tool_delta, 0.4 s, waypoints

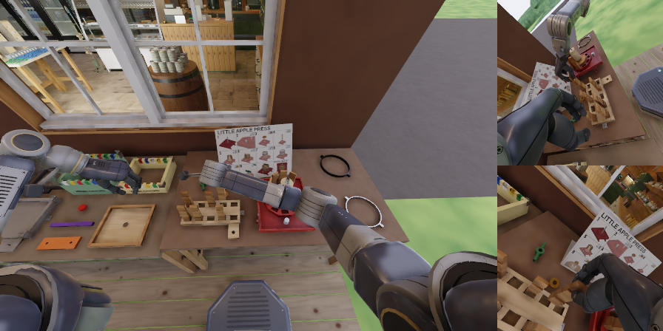R -122 588 406, 0 100 0, -6 0 100, 5, tips 16 35 124, 23 56 125, 6 54 125, -10 43 56, -22 42 51. L -394 469 291, 0 100 0, -96 -1 -28, 21, tips 15 -28 124, 24 -65 125, 6 -65 125, -10 -41 66, -21 -39 59. Base. Camera 801, 0 76 65, 100 0 0

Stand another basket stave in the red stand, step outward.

R444501428500500467495t501516494i498492497m499491495r500501500l501500501 L500500500500500500501t500500500i500499500r500500499l500500500 B500500500
